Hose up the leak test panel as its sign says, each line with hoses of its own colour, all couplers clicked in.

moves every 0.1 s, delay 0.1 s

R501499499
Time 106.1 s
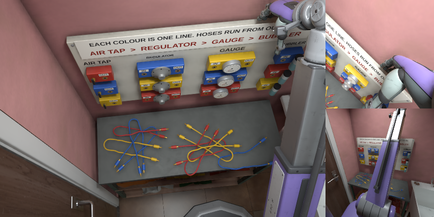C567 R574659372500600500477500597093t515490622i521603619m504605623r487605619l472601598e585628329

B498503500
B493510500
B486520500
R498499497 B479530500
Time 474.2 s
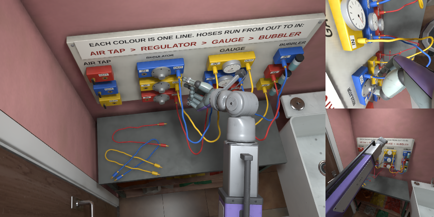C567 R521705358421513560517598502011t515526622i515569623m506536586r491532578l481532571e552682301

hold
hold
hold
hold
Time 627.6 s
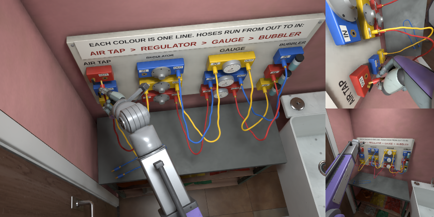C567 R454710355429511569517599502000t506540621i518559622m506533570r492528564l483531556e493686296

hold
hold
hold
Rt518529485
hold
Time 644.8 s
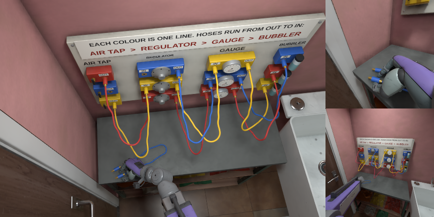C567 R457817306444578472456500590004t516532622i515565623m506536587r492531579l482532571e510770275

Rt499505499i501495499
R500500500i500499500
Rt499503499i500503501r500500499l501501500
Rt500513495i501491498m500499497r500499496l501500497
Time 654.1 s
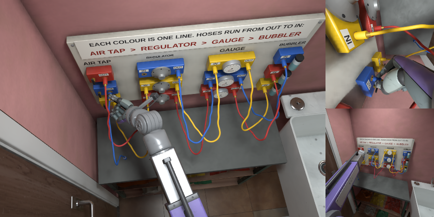C567 R456735361425501566501600499000t513541622i516562622m507533570r492529564l483531556e500710302

R499498504
hold
hold
R500498502t505521490i504477492
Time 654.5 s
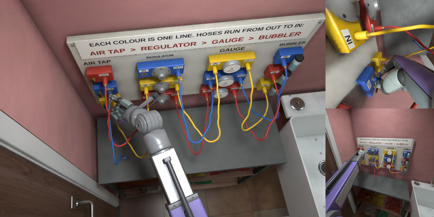C567 R456735361425501566501600499000t513541622i516562622m507533570r492529564l483531556e500710303

R501499500t502507497i501492498r500500499
R501499500t500499500i500501500r500500501
R501499499r499500500
R499501492501502500500r500500499
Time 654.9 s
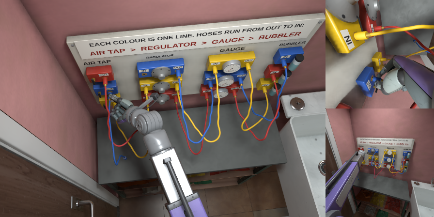C567 R456735361425501566500600499000t513540622i516563622m507533570r493529564l483531556e501711302

R497504485501505500500t500499500i500499500r500500499
R498503487t500497499i500502500
R500501493t500492499i499507501m500500504r500500503l500500503
Rt501491499i499505500m500501507r499500503l499500509
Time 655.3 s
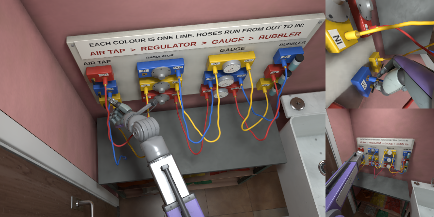C567 R455737357428500569500600500000t513537622i516564623m507533570r493529564l483531556e499712297

Rt501493500i499502500m500502512r499501509
Ri500499500m500502507l499502512
Rt501500501i500498500m500503505l500503510
Ri500498500m500501503r500501503l500504510
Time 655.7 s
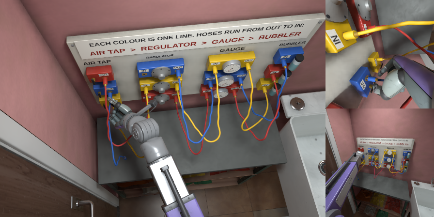C567 R455737357428500569500600500007t514529622i515568623m507534580r492530573l482531566e499712297

Ri500498500m499501506r500501503l500503507
R500499499
R499500499l501502503
Rr499500500
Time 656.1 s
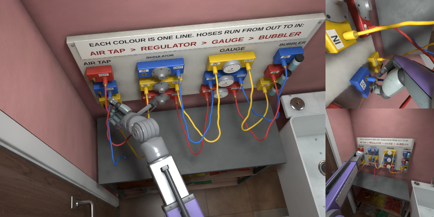C567 R455737357428500569500600500006t515529622i515566623m506536586r492531578l481534575e499712297

R500500499
Rl502501501
hold
Rl503501500
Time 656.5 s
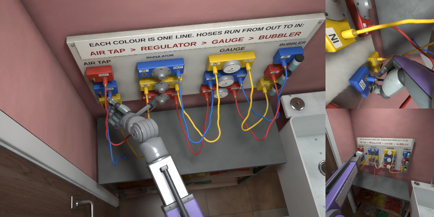C567 R454737357428500569500600500007t515529622i515566623m506536587r491531578l481534576e498712297

Rl503500498
Rt500504500i500497500l502498495
Rt500506499i501495499l501498495
Rt500506499i501495499
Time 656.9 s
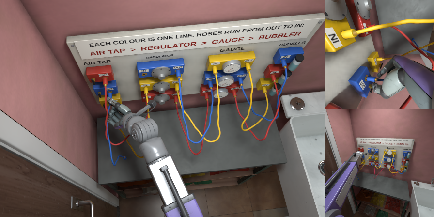C567 R454737357428500569500600500004t515531622i515564623m506536587r491531577l481533574e498712297

Rt500505500i500498500
Ri499503500
Rt500503500
Rt500504500i500499500
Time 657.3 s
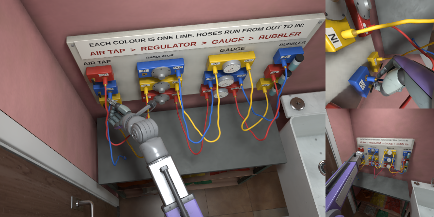C567 R454737357428500569500600500000t515537622i516563622m506536587r491531578l481532571e498712297

Rt500505500i501496499
Rt500505500i501495499
Rt500500499
Ri499506501
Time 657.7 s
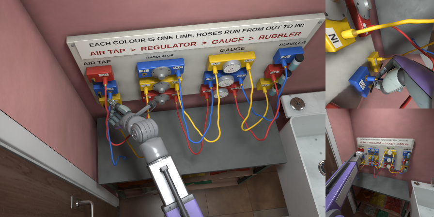C567 R454737357428500569500600500000t515539623i516560622m506536587r491531578l481532571e498712297

Rt501509496i500501500m500499498r500500499l502500498
Rt502515495i501495499m501498496r500499496l502499496
Rt502517494i502490498m501498496l503499496
Rt502517493i502489497m501498496r500499496l502499496
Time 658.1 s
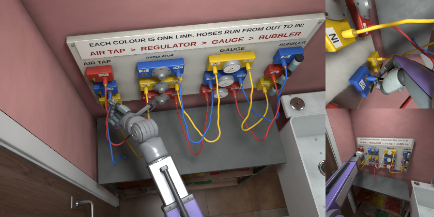C567 R454737357428500569500600500000t516541621i517560622m506536586r491531576l482532569e498712297

Rt502522490i502484495m500498496r500499496l502500496
Rt502525489i502481494m500498496r500499496l501499496
Rt503527487i503479493m500498496r500499496l501500496
Rt503529485i504477491m500498496r500499496l501500496
Rt503531485i504477491m500498496r500499496l501500496
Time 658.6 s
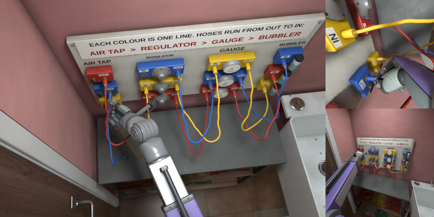C567 R454737356428500569500600500000t516542622i516559622m506536583r492529571l483530563e498712297

R502499500m500499496r500499496l501500497
R503497501i503476490m501499496r500500496l501500497
R503496503m501499496
R502496505
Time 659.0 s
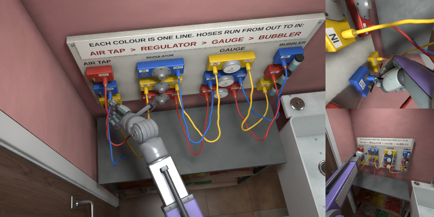C567 R454737356428500569500600500000t515544622i517560622m506536581r492528567l483530558e498712297

R501496508m500499496r500500497
R500496510
R499496511
R498496511
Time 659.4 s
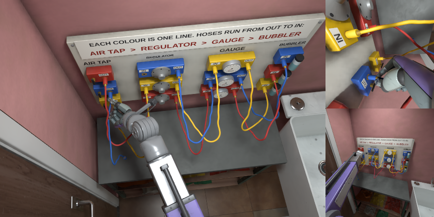C567 R454736357427500569501600500000t514545622i516561622m506537580r492528565l483530557e498711298

R498496510
R499496509
Rm501499496r500501498
R500498510501501501500
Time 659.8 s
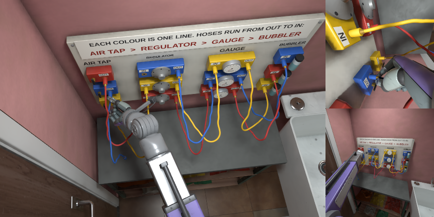C567 R454735359427501569501600499000t513546621i516562622m506538580r492528565l483530556e498710300

R500499510
hold
hold
R500499505
R501500501
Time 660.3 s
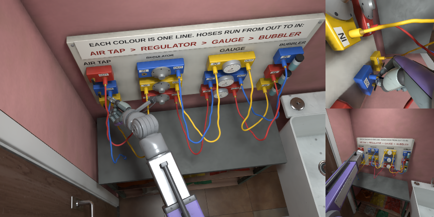C567 R454735359428501569500600499000t513547621i516563622m506538579r492529564l483530556e498710300

R501500497
R502499494
R502499495
hold
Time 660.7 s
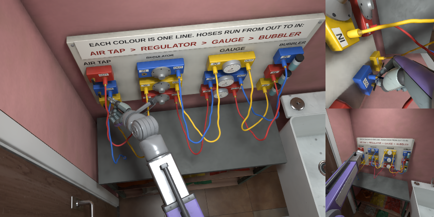C567 R454735358428500569500600500000t514546622i517562622m506538579r492529564l483530556e498711298

hold
R502499498t504526486m500499498
R502499500t503516491i502480494m500498500r499500502l500501504
R502500500t501496498i500495499m500498503r499501506l500500505
